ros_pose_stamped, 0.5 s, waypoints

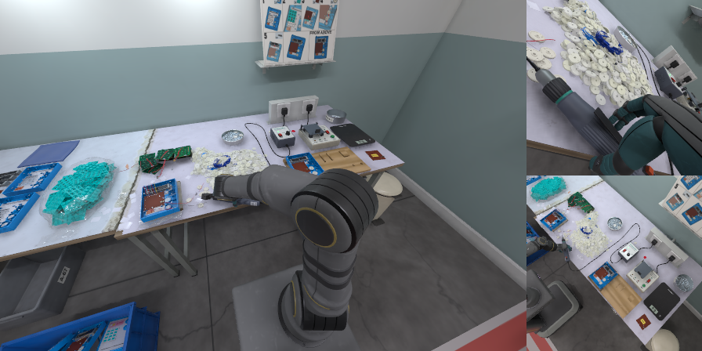R 451 106 23, 0 0 -100, 91 -42 0, 48, tips 13 9 105, 20 69 105, 6 70 105. Base. Head -17 45. Camera 17 135 574, 68 -21 -71, -29 -96 0
pose: {position: {x: 0.4507, y: 0.1065, z: 0.0233}, orientation: {x: 0.841, y: 0.540, z: 0.000, w: 0.001}}
gripper: {position: 0.0478}
thumb: {thumb_x: 0.0130, thumb_y: 0.0090, thumb_z: 0.1047}
index: {index_x: 0.0197, index_y: 0.0691, index_z: 0.1051}
middle: {middle_x: 0.0055, middle_y: 0.0697, middle_z: 0.1053}
base: {forward: 0.0000, left: 0.0000, turn_left: 0.000}
head: {pan: -0.298, tilt: 0.787}

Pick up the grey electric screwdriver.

pose: {position: {x: 0.4504, y: 0.1071, z: 0.0228}, orientation: {x: 0.842, y: 0.540, z: 0.001, w: 0.000}}
gripper: {position: 0.0378}
thumb: {thumb_x: 0.0130, thumb_y: 0.0140, thumb_z: 0.1047}
index: {index_x: 0.0197, index_y: 0.0641, index_z: 0.1051}
middle: {middle_x: 0.0055, middle_y: 0.0647, middle_z: 0.1053}
base: {forward: 0.0000, left: 0.0002, turn_left: 0.000}
